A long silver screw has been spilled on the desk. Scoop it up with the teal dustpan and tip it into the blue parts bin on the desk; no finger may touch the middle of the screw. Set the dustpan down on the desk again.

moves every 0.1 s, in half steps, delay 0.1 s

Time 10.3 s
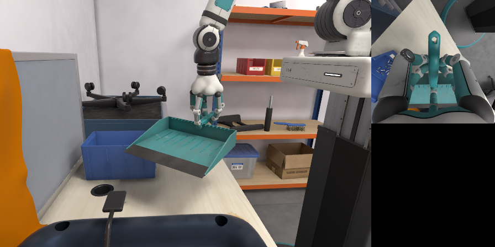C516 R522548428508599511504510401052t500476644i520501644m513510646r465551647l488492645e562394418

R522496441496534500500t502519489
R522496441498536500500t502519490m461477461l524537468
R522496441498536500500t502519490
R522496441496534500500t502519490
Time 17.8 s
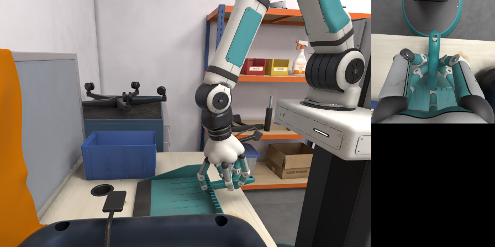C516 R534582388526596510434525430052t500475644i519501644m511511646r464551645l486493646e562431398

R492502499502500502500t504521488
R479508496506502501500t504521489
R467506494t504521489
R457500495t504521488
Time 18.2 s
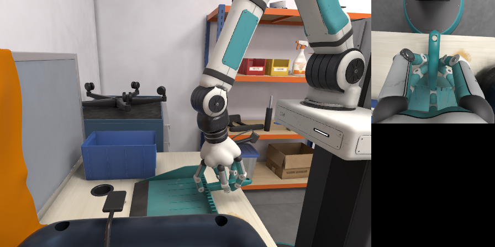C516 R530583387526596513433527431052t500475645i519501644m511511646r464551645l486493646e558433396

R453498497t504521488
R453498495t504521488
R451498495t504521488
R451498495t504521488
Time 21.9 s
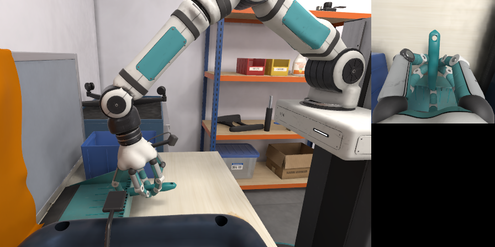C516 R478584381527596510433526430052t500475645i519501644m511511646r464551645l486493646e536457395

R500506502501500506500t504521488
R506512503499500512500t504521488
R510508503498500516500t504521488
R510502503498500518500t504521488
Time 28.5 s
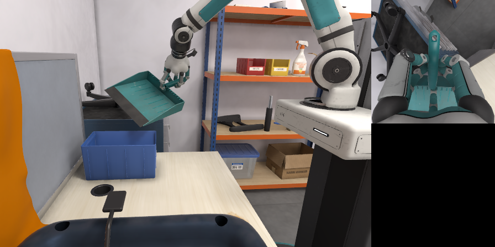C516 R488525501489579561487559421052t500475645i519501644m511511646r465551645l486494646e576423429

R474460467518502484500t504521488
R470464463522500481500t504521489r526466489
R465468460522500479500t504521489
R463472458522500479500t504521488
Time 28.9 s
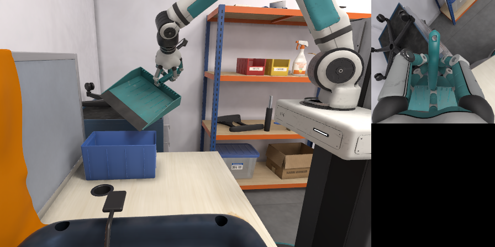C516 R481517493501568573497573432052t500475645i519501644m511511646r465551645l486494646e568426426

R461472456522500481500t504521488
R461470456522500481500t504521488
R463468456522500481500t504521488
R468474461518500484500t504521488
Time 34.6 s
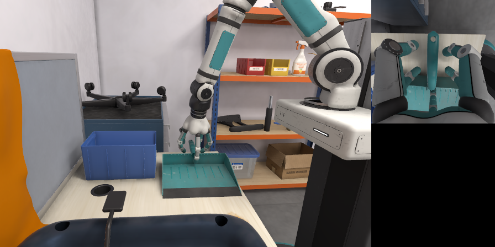C516 R511587462492597521568521429102t500441647i545486646m524532646r454563646l460487647e557434434

Rm507510500l490497500
Rt500502500i506498500m507511500r504494501l489497500
R502490500t500499500i508497500m507511500r510485501l489497500
R502476500t500495500i510496500m507510500r508489500l489496500
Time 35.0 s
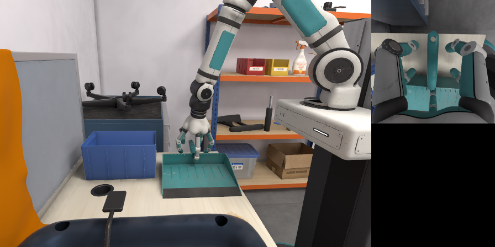C516 R511587462492597521568521429108t500442647i551483646m531543647r456560647l449483647e557434434

R502454500t500491500i511496500m507510500r502497500l489496500
R502432502t500489500i511496500m507509500r497505500l489496500
R502418502t500489500i511497500m507509500r494509500l489496500
R502410500t500489500i511497500m507509500r494509500l489497500
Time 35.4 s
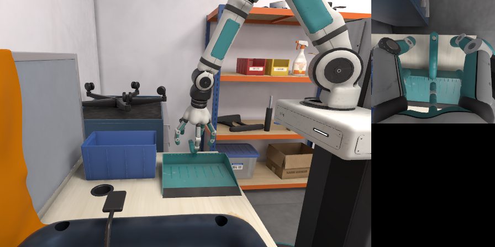C516 R511575462491597521568521430121t500431647i564479647m540555647r459556647l436479647e565429431

R500414500m505507500
R500428500
R502452502i502499500
hold
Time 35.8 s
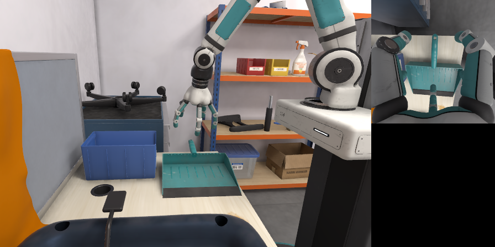C516 R511557462491597521568521430139t500422647i573476647m546563647r454563647l427476647e581421425

hold
R500500500
hold
hold
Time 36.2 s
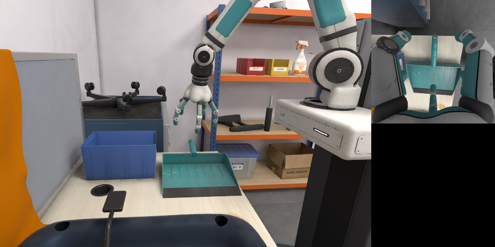C516 R511557462492597521568521430139t500422647i574476647m546563647r454563647l427476647e581421425

hold
hold
hold
hold
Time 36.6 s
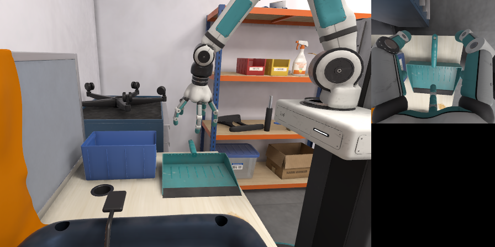C516 R511557462492597521568521430139t500422647i574476647m546563647r454563647l427476647e581421425

hold
hold
hold
hold
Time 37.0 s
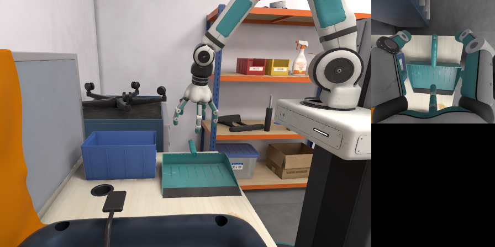C516 R511557462492597521568521430139t500422647i574476647m546563647r454563647l427476647e581421425

done
